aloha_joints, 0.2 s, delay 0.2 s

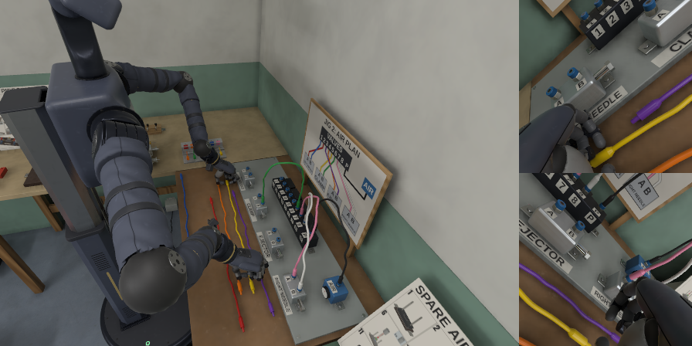R joints -25 86 -35 129 -11 -60 99, 313 -415 59, 2 -21 -98, 97 -23 7, 10, tips 18 29 107, 18 65 108, 6 44 74, -10 40 66, -21 39 59. L joints 72 28 -126 108 16 -58 105, 427 79 0, -7 1 -100, -97 23 7, 11, tips 18 -29 106, 18 -65 108, 6 -43 74, -9 -40 66, -21 -39 60. Torso joints 788. Base. Camera 97 -815 843, 38 68 -63, 89 -46 4
[1.260, 0.487, -2.201, 1.880, 0.282, -1.013, 1.834, 0.11, 0.018, -0.029, 0.106, 0.018, -0.065, 0.108, 0.006, -0.043, 0.074, -0.009, -0.040, 0.066, -0.021, -0.039, 0.060, -0.430, 1.508, -0.610, 2.259, -0.188, -1.043, 1.723, 0.11, 0.018, 0.029, 0.107, 0.018, 0.065, 0.108, 0.006, 0.044, 0.074, -0.010, 0.040, 0.066, -0.021, 0.039, 0.059, 0.788, 0.000, 0.000, 0.000]

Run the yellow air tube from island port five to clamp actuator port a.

[1.260, 0.488, -2.201, 1.880, 0.281, -1.014, 1.834, 0.02, 0.017, -0.033, 0.107, 0.019, -0.056, 0.108, 0.006, -0.043, 0.074, -0.009, -0.041, 0.066, -0.021, -0.039, 0.059, -0.430, 1.508, -0.610, 2.259, -0.188, -1.043, 1.722, 0.11, 0.018, 0.029, 0.107, 0.017, 0.065, 0.108, 0.006, 0.044, 0.074, -0.010, 0.040, 0.066, -0.021, 0.039, 0.060, 0.788, 0.000, 0.000, 0.000]
